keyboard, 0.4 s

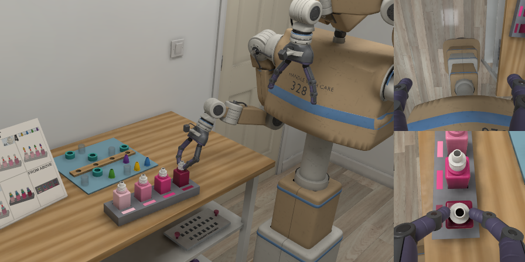R 7 850 1469, -44 84 -32, -58 1 82, 23, tips 0 -20 146, 0 20 146. L 311 464 1257, 0 100 0, -71 0 70, 126, tips 0 75 146, 0 -74 147. Base. Camera 973, 3 44 90, 100 -7 0

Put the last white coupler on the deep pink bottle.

R> f2 x15 thumb 0 3 -1 index 0 -5 -1
